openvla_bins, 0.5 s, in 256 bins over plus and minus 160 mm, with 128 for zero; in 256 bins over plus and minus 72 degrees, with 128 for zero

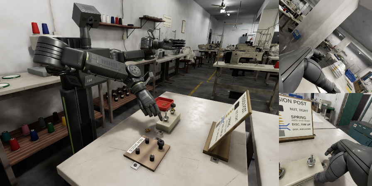R 75 88 585, 48 81 34, 18 29 -94, 36, tips 13 6 105, 13 72 105, 5 37 62, -8 34 55, -17 32 50. L 206 -282 802, 45 30 -84, -89 17 -42, 81, tips 13 10 103, 18 -89 104, 3 -90 105, -11 -90 102, -24 -88 86. Base. Camera 348, 0 -94 -34

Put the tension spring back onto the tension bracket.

120 133 126 118 108 155 72 128 132 128 127 124 128 128 128 128 128 128 128 128 128 128 128 128 128 128 128 128 255 128 128 128 128 128 128 128 128 128 128 128 128 128 128 128 128 128 128
